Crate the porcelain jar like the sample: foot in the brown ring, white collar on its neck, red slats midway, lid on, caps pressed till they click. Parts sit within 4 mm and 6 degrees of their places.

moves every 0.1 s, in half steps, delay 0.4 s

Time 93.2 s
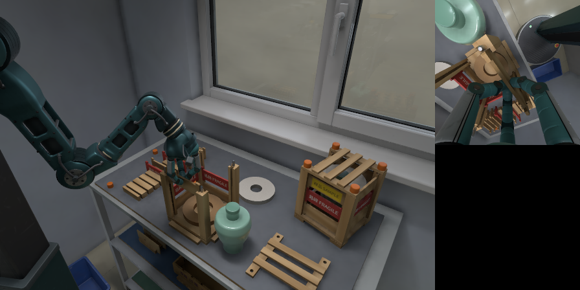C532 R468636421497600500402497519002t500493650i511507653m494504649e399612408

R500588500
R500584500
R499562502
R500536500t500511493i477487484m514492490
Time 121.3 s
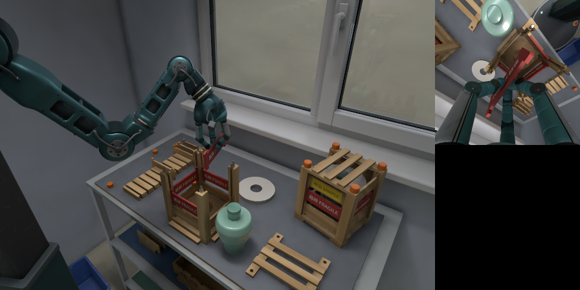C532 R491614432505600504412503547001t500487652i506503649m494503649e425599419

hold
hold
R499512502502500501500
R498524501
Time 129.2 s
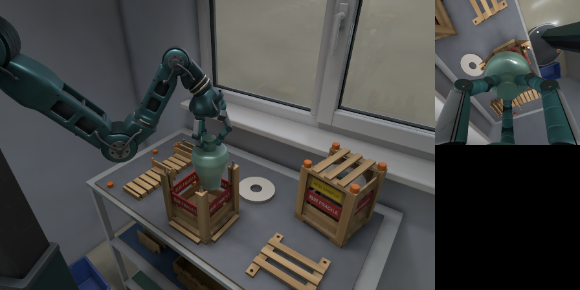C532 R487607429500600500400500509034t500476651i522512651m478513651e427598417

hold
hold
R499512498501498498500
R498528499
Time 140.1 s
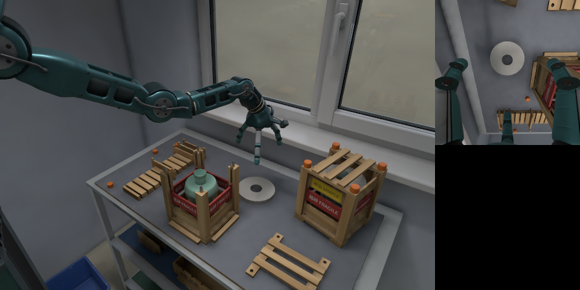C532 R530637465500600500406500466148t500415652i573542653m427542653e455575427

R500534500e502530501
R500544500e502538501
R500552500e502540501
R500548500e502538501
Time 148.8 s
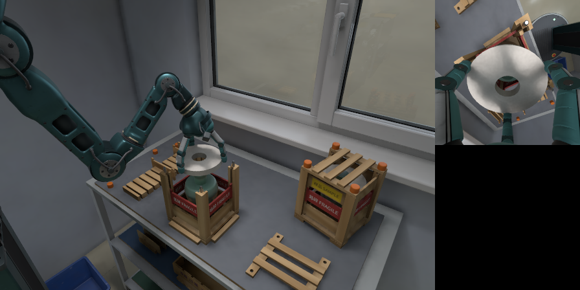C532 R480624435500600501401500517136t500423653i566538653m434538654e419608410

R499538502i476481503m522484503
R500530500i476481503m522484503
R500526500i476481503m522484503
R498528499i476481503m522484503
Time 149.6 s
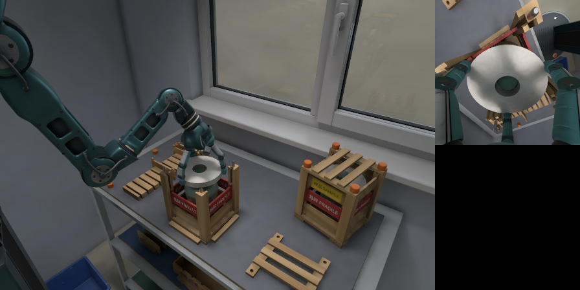C532 R479636435499600500402499518136t500423653i566538653m434538654e414610407

R500516500i501500500m499500500
Rt500499500i501501500m499501500
Rt500498500i501501500m499501500
R500500500t500498500i502501500m498501500
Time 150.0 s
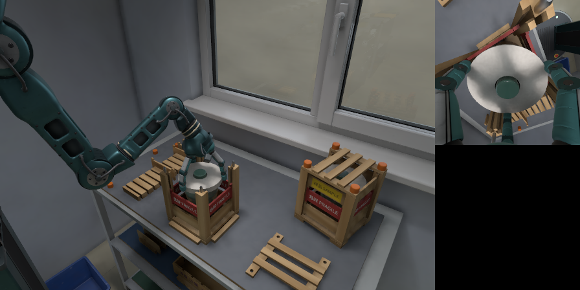C532 R479643435499600500402499518137t500423653i567538653m434538654e412611405

Rt500497500
Rt500496500i502501500m498501500
Ri502501500m498501500
R498486499m497501499
R493460502498498499500i501501500
R482438520498490499500t500506500i496498500m503498499
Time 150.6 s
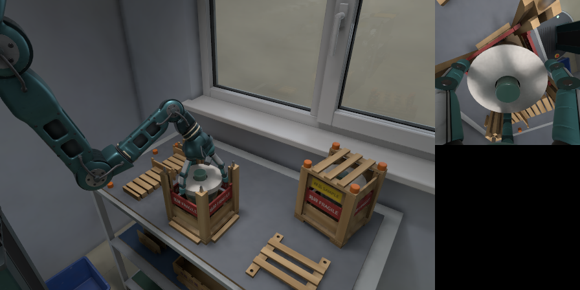C532 R479644435499600500402499518147t500417653i571541653m430540654e411611405

R467430549500476500500t500512499i491495499m509495499
R456438579500464500500t500511499i491495499m509495499
R454452601500458500500t500509499i492495499m509495499
R458470615500460500500t500506500i490494500m510494500
R464486623502462501500t500505500i490494500m511494500
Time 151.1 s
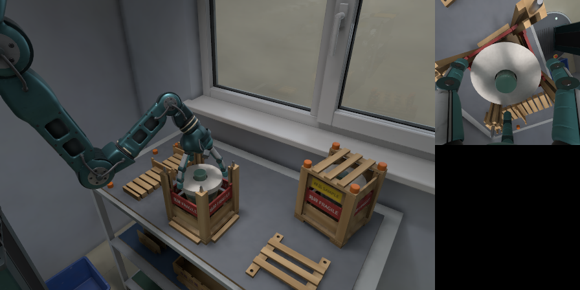C532 R477637436500600500401500515148t500417653i572541653m429541653e412610406

R472498625501464502500t500506500i490494500m511494500
R478508625501466502500t500507500i490494500m511494500
R484516625502468501500t500508500i490494500m511494500
R488522626502468501500t500508500i490494500m511494500
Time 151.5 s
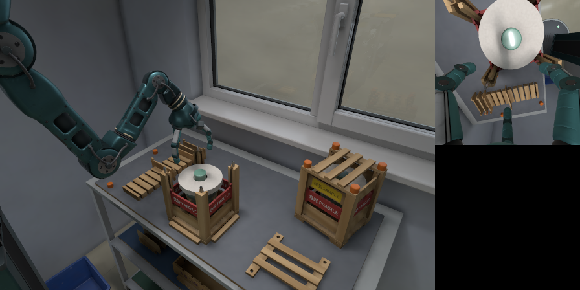C532 R467627459501600499401501484117t500431653i558533653m443533652e414607418

R490526626502468501500t500508500i490494500m511494500
R490530626502468501500t500509500i490494500m510494500
R492534621504468499500t500509500i490494500m510494500
R494536613504468499500t500510500i490494500m510494500
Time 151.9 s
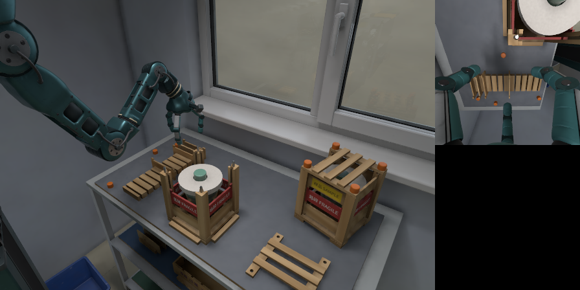C532 R463628481500600499407499463096t500439653i547527652m454526652e415603428

R496538599504468499500t500512500i489494500m510494500
R499538583502472499500t500512500i489494500m510494500
R499536560502476499500t500512500i489494500m510494500
R500530542504482499500t500512500i490494500m504497500
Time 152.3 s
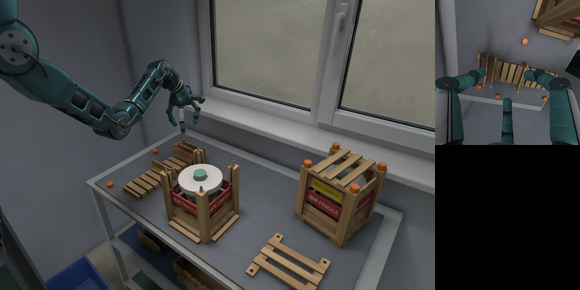C532 R461634507500600499418499443070t500449653i535520653m467519652e418594441

R501522523504488501500t500512500i495497500m505497500
R502512509502494501500t500512500i497498500
Rt500503499i494497498m506497498
Rt500512494i482490490m518489490
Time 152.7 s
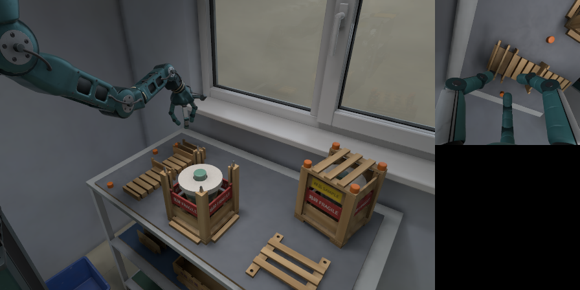C532 R460641525500600499432499427042t500464653i523513653m478512653e420583453

Rt500504500i500500499m501500500
R501504498t500507498i495497497m505497497
R500516500t500495503i509505505m491505505e500516500
R500532500t500499501i503502502m497502502e500532500
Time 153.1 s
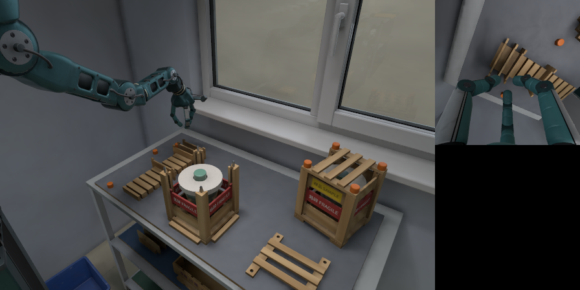C532 R459644528500600500436500423024t500477652i516509652m483510652e421580455

R500546500t500498502i506504503m494503503e500544500
R502554501e500544500
R502554501e500544500
R502550501e500544500
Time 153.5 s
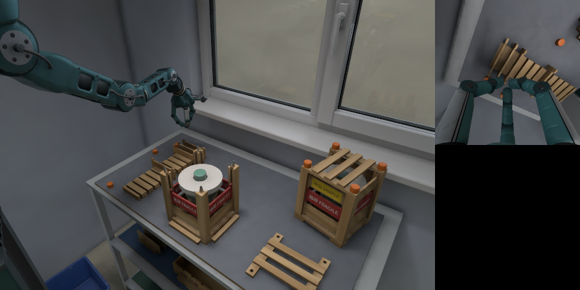C532 R459646528500600500436500423010t500483650i510506649m490506649e421581455

R500544500e500546500
R500544500e498546499
R500542500e498548499
R500534500e499550498
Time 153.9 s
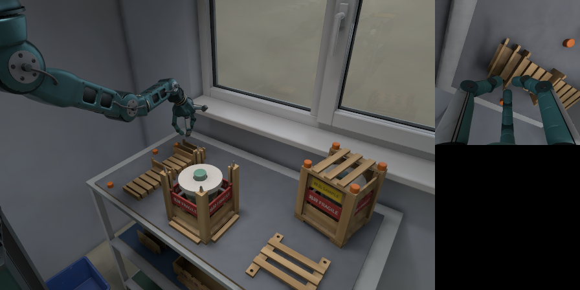C532 R460657528500600500436500423020t500481652i516509652m485509652e421590455

R500518500e499534498
Re498512499
hold
hold
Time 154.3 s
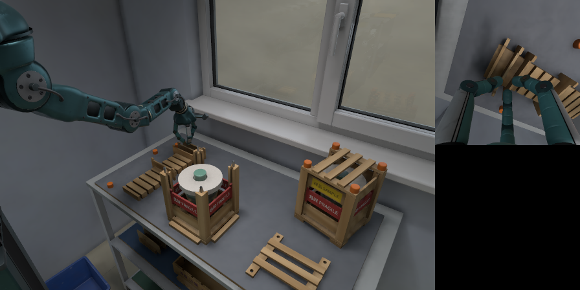C532 R460666528500600500436500423021t500481652i516509652m484509652e421599455

hold
R500514500
R500528500
R500536500
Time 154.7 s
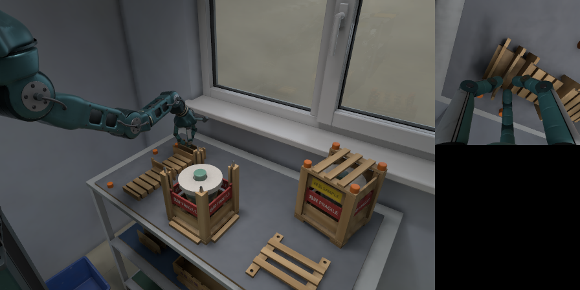C532 R460668528500600500436500423021t500481652i516509652m484509652e421604455

R500534500t500503500i498499500m502499500
R500530500t500505500i496498500m504498500
R500526500
R502516501t500505500i496498500m504498500
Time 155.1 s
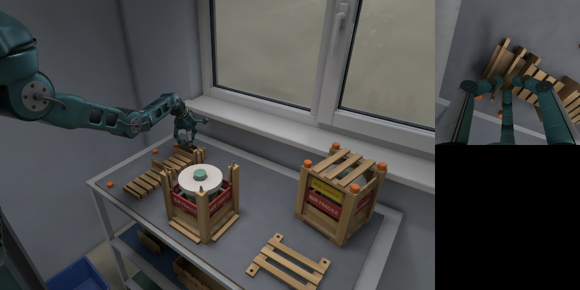C532 R460671528500600500436500423021t500481652i516509652m484509652e421603455

Rt500505500i496498500m504498500
R500500500t500499500i496498500m504498500
Rt500511494i486492492m514492492
Rt500522486i475486480m525485480
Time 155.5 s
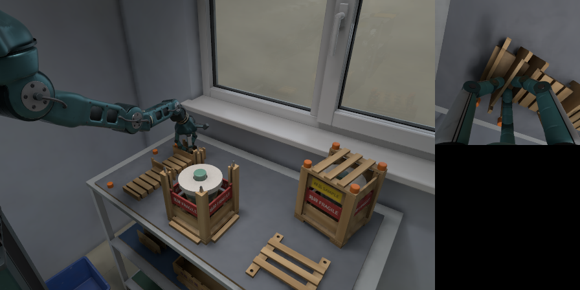C532 R460677528500600500436500423014t500485652i513508652m487508652e422600457

Rt500525484i476486479m525486479
Rt500524485i481489485m519488484
Rt500523486i482489486m519488485
Ri481488485m520487484
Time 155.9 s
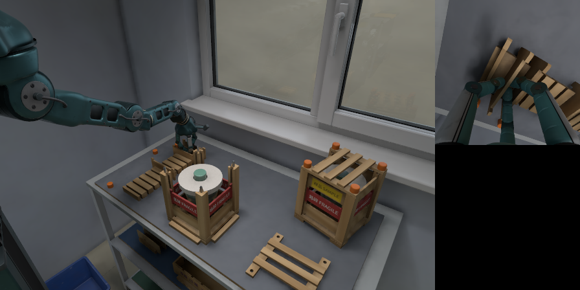C532 R460678528500600500436500423006t500486653i509505652m491505652e422599458

R500492500i481487485m519487484e499488502
R500476500t500524485i481487485m519487484e499474502
R500458500i482487485m519487484e499466498
R499448498t500523486i478487482m522487482e496468493
R499446498e495466494
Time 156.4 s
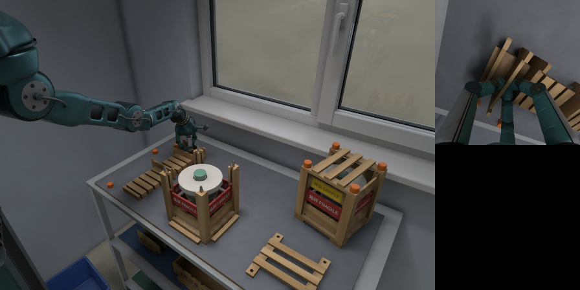C532 R460678528500600500436500423001t500487652i506503649m494503650e422599458

R500452500e498458499
R502456501e500458500
R502458501e500458500
R500460500e500458500
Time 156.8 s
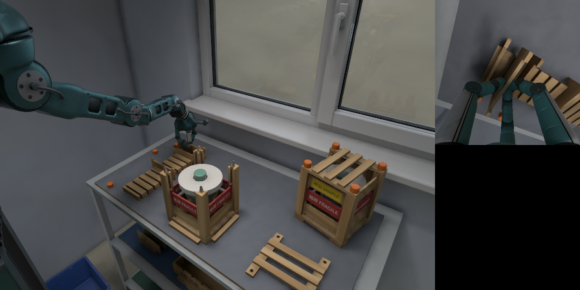C532 R460670528500600500436500423001t500487652i506503649m494503650e422594457

R500460500e499458502
R498466499e501454504
R500482500e502456507
R500496500e503476505
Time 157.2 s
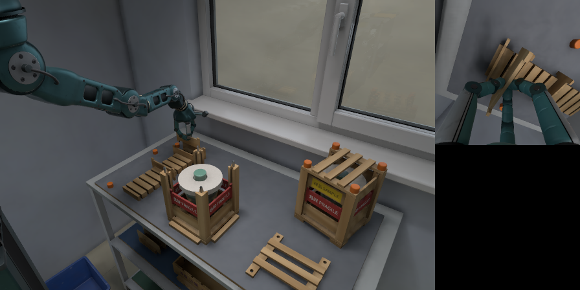C532 R460661528500600500436500423001t500487652i506503649m494503650e422585457

Re499496502
hold
hold
R509474490498510499500
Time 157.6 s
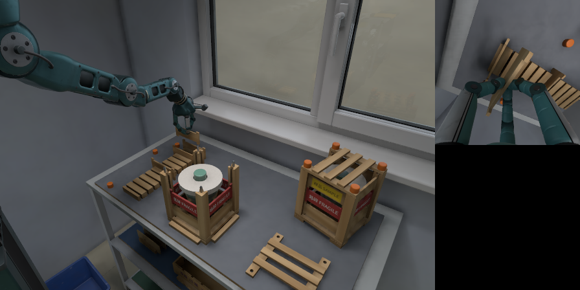C532 R460654528500600500436500423001t500487652i506503649m494503650e422576458

R517448478498522499500
R529432457498532499500
R539430438500538500500
R545432424501542498500
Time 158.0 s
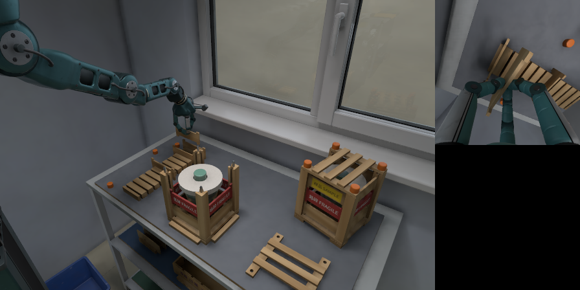C532 R460655528500600500436500423001t500487652i506503649m494503650e422575458

R548438416501542498500
R547446410501540498500
R546450407501536498500
R543454402500536500500
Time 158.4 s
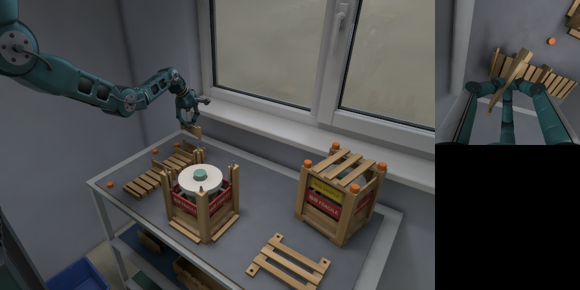C532 R465642521500600500422500438001t500487652i506503649m494503650e422584451

R544456400500536500500
R540460399501536498500
R537464396501536498500
R531468393500536500500
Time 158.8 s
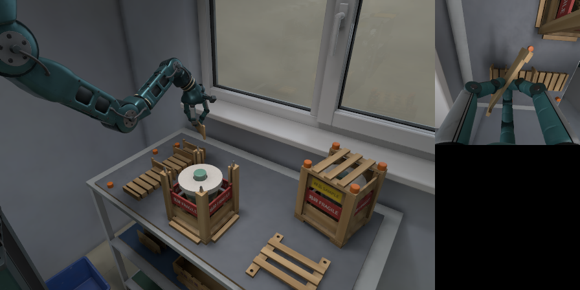C532 R476629500502600502406503465001t500487652i506503649m494503650e424593440

R528472391500538500500
R524476390500538500500
R521478387500540500500
R519480387502540501500
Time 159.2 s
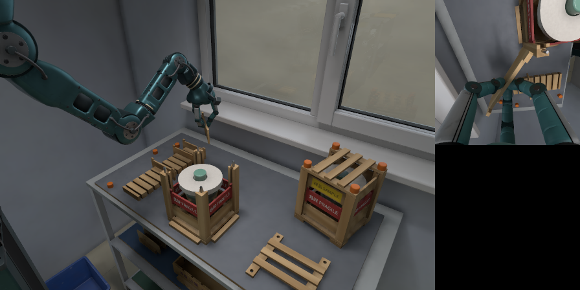C532 R484621479504600503401504490001t500487652i506503649m494503650e427597431

R517484386502542501500
R514490387502542501500
R511494391502544501500
R509502405502542501500
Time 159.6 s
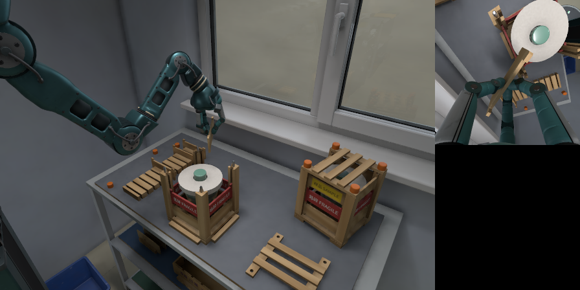C532 R488616460505600503401504514001t500487652i506503649m494503650e429599425

R507508421500538500500
R504514443500532500500
R503514461500526500500
R500510479
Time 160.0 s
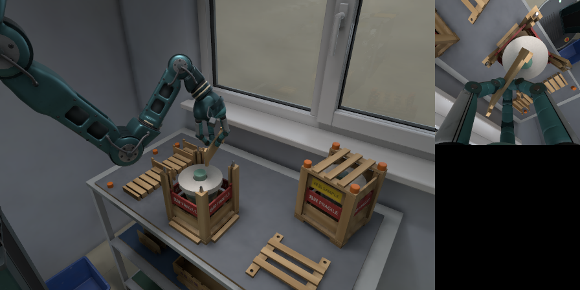C532 R491614436506600505410503543001t500487652i506503649m494503650e430602416

hold
R500500500
R502500501500500500500
R502502501
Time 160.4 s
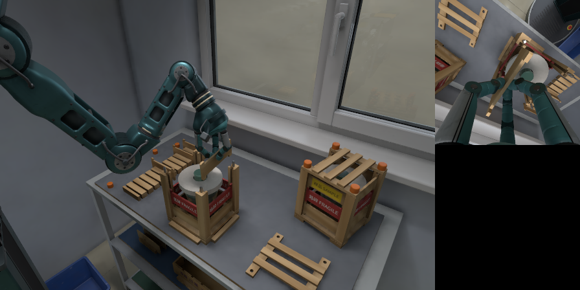C532 R492616423507600505423502563001t500487652i506503649m494503650e430603411

R501514502
R501528502502500501500
R499534502
R500530500
R500524500
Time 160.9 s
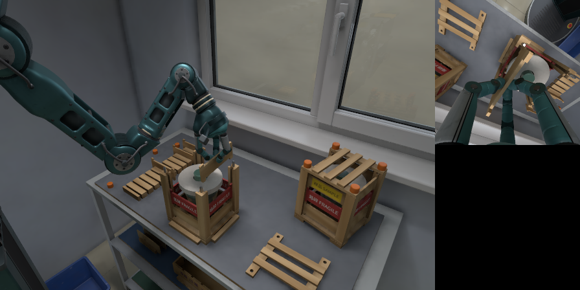C532 R492617422506600504424502565001t500487652i506503649m494503650e430603410

R501520502
R501518502494500505500
R500520500491500510500
R502524501
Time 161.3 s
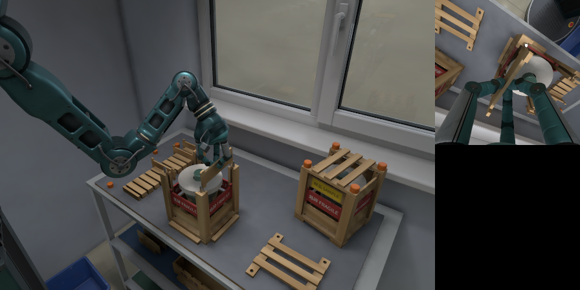C532 R492623423506600505424501565001t500487652i506503649m494503650e427605409

R501534502497500503500
R501548502
R499556502
R500550500
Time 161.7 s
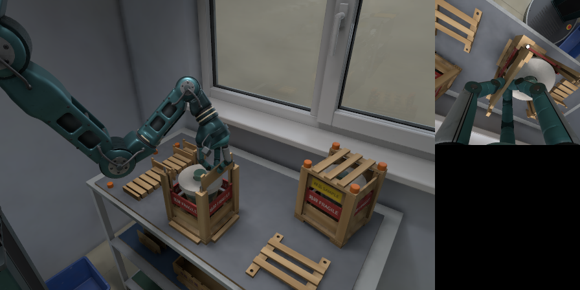C532 R492627423503600502424501565001t500487652i506503649m494503650e427605409

R500532500502500501500t500518490i483490487m517490487
R500516500t500506497i494497496m506496496
R500506500500500500500t500499500i501500500m499500500
Rt500499500i501501500m499501500
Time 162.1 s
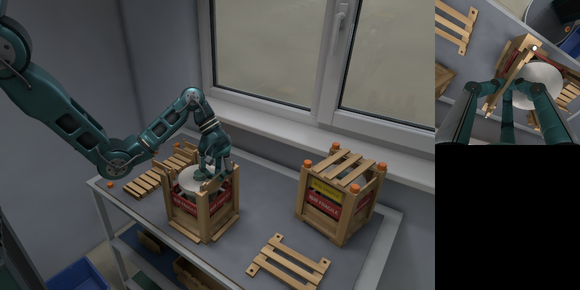C532 R493637423501600500424501565001t500487652i506503649m494503650e425606408

Rt500499500i501501500m499501500
Rt500499500i502501500m498501500
Rt500495499i506503500m494504500
Rt500495499i509505501m491505501
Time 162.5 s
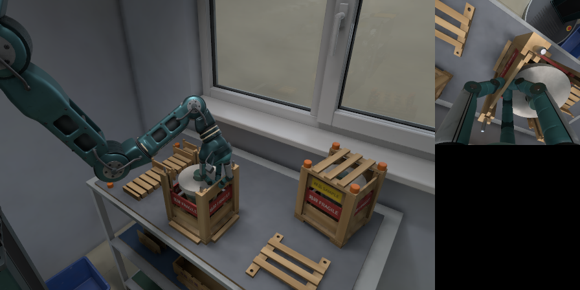C532 R493641423501600501424500565004t500485652i507504650m493504650e423607408

Ri507504502m492504502
Rt500499500i505503502
Rt500501501
hold
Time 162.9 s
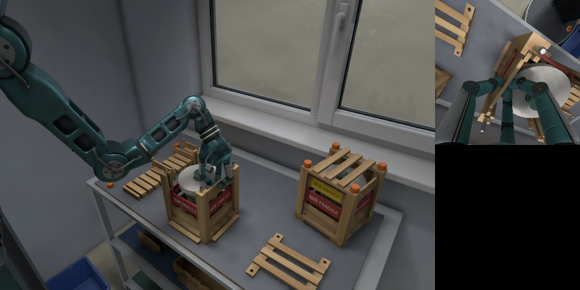C532 R493641423501600501424500565010t500482653i509505650m491505650e423607408

hold
hold
hold
R500474500t500503499i499500500m501499500
R498446506t500506498i495497498m505497498
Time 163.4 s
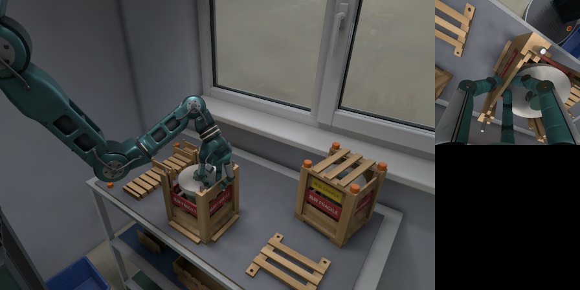C532 R493641423501600501424500565023t500480653i517510652m483510652e423607408

R490430535500494500500t500502499i499500500m501500500
R479430565498486501500t500499501i500500501
R469442591498482501500t500497501
R462456608499484502500m499501501
R460472615501484502500
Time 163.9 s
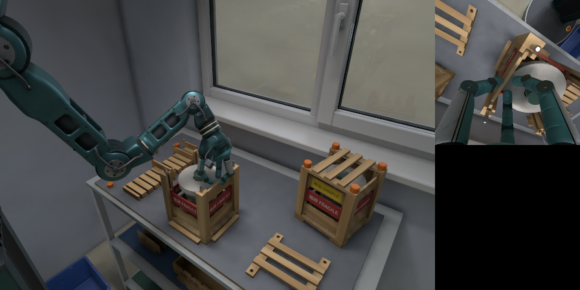C532 R493636424501600501424500565019t500483652i516509652m484509652e425606409

R459480617501484502500
R460486615500484500500
R460488615500484500500
R459492617502486501500
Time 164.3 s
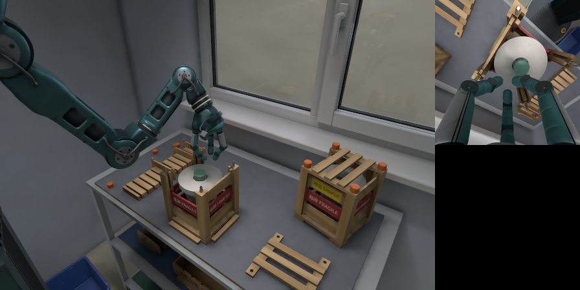C532 R487624441501600500417501556020t500481653i516509652m484509652e427602418

R457496619502486501500
R457498619502486501500
R457498617500484500500
R459500617502484501500
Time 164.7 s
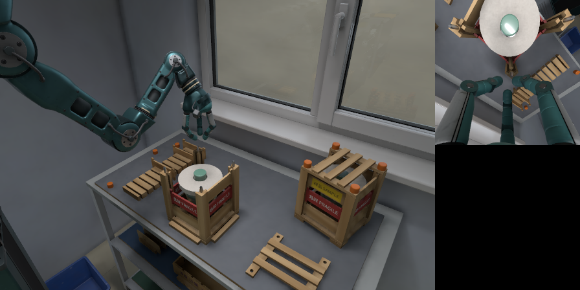C532 R478620465501600499411501546021t500481652i516509652m484509652e426598431

R458504615502484501500
R460508609502484501500
R462510601502484501500
R468516587502486499500
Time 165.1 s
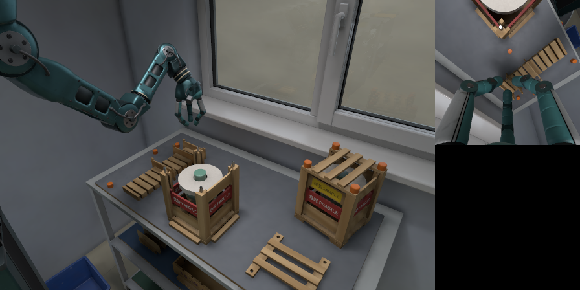C532 R469620489500600499407501537021t500481652i516509652m484509652e423590444

R475520570502488499500
R483522549502490501500
R490520533502492501500
R496514515
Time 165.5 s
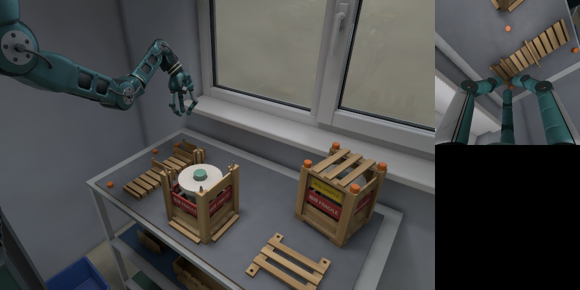C532 R461621512500600499403500526021t500481652i516509652m484509652e419578458

hold
hold
hold
hold
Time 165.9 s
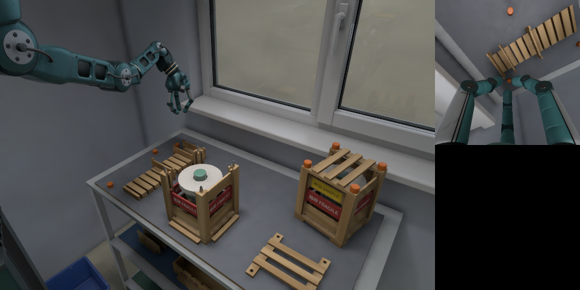C532 R456626524500600499402500519021t500481652i516509652m484509652e418568465

hold
R500506500
R500516500e500516500
R500530500e500532500
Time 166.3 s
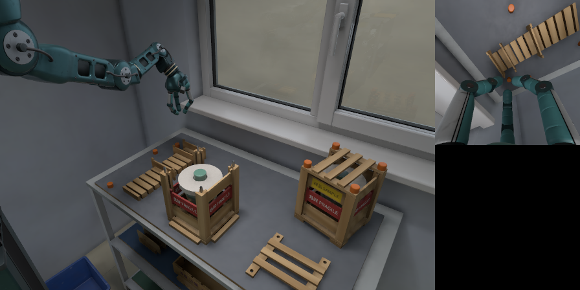C532 R456626524500600500402500518021t500481652i516509652m484509652e417567465

R500542500e500544500
R500550500e500544500
R500554500e500542500
R500548500e500540500
R500542500e500542500
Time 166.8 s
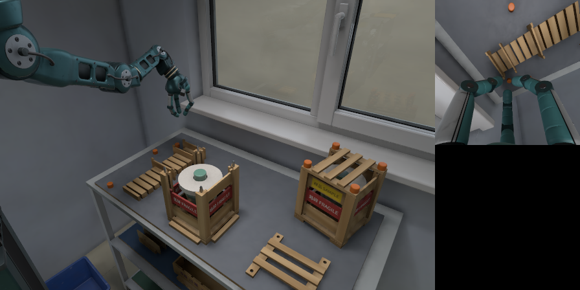C532 R456630524500600500402500518021t500481652i516509652m484509652e417571465

R500538500e500542500
R500540500e500542500
R502542501e500542500
R500544500e500544500
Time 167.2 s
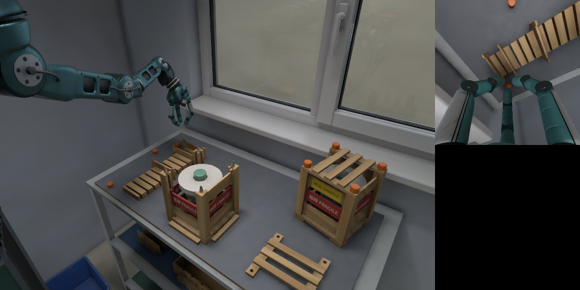C532 R456640524500600500402500518021t500481652i516509652m484509652e417579465

R500540500e500544500
R500542500e500544500
R500544500e500544500
R500544500e500544500
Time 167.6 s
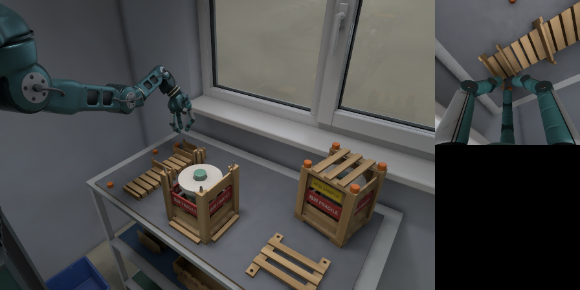C532 R456649524500600500402500518021t500481652i516509652m484509652e417588465

R500542500e500544500
R500542500e500544500
R500538500e500544500
R500530500e500544500
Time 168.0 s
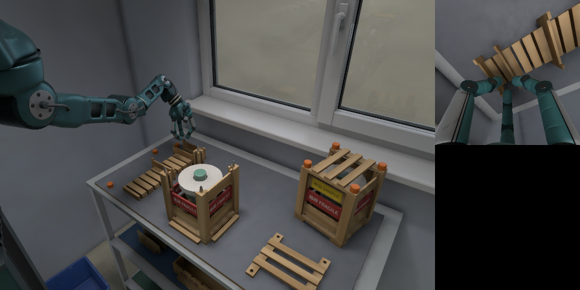C532 R456658524500600500402500518021t500481652i516509652m484509652e417597465

R500516500
hold
hold
hold
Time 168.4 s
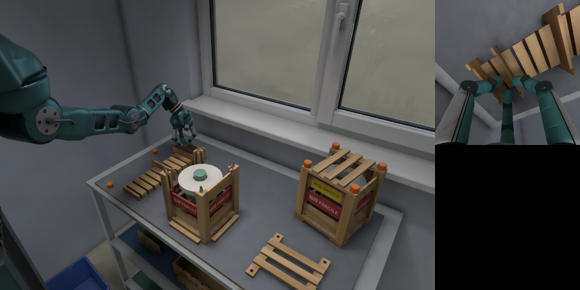C532 R456667524500600500402500518021t500481652i516509652m484509652e417606465

hold
R501516498500498500500
R501530498
R499536498
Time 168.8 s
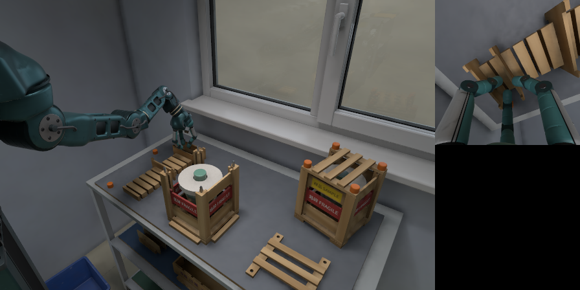C532 R456668524500600500402500518021t500481652i516509652m484509652e417610465

R500532500t500503500i498499500m502499500
R499530502t500505500i496497500m504498500
R500526500500500500500t500505500m504498500
R500516500t500505500i495497500m504497500
